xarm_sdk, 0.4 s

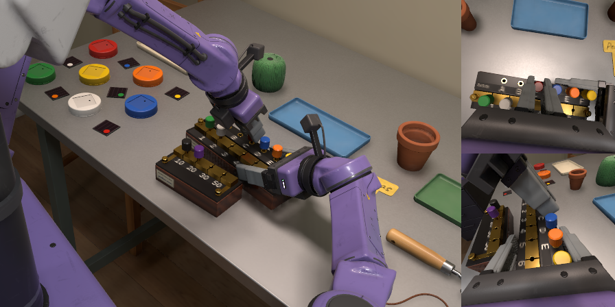R 572 258 45, -8 91 -40, 100 9 0, 75. L 593 310 79, 50 4 -86, 9 -100 0, 16. Camera -14 -359 732, 50 60 -62, 79 -61 5
right.set_servo_cartesian([572.4, 258.2, 45.3, 180.0, -66.4, 95.1])
right.set_gripper_position(677)
left.set_servo_cartesian([592.6, 309.8, 78.9, 179.8, -30.4, 5.4])
left.set_gripper_position(143)

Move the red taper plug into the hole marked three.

right.set_servo_cartesian([574.2, 259.6, 33.3, 180.1, -66.0, 94.8])
right.set_gripper_position(584)
left.set_servo_cartesian([594.7, 311.2, 92.8, 179.7, -30.2, 5.4])
left.set_gripper_position(0)
